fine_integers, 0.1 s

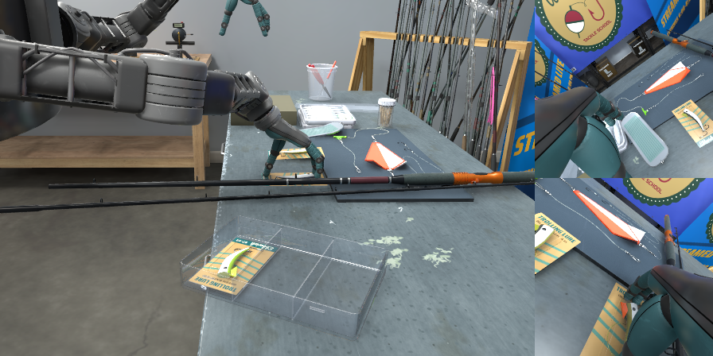R 583 126 14, 2 0 -100, 100 1 2, 96, tips 15 -17 121, 21 101 124, 4 103 124, -12 102 121. L 466 433 313, 0 0 -100, -100 0 0, 96, tips 15 12 123, 21 -106 124, 4 -106 125, -13 -107 122. Base. Camera 471 -907 410, 5 93 -37, 100 -4 1
58310,12573,1424,21996,22178,183,9600,1474,-1707,12115,2080,10126,12410,413,10300,12437,-1240,10200,12102,46636,43342,31256,-22213,22215,-4,9600,1503,1196,12310,2111,-10564,12424,399,-10617,12530,-1256,-10692,12154,0,0,0

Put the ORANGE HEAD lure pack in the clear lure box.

58261,12578,1348,21987,22176,206,9600,1466,-1650,12037,2067,10736,12333,413,9855,12540,-1239,10114,12206,46609,43342,31238,-22220,22213,0,9600,1503,1196,12310,2111,-10563,12425,399,-10617,12531,-1256,-10691,12154,-2,0,0
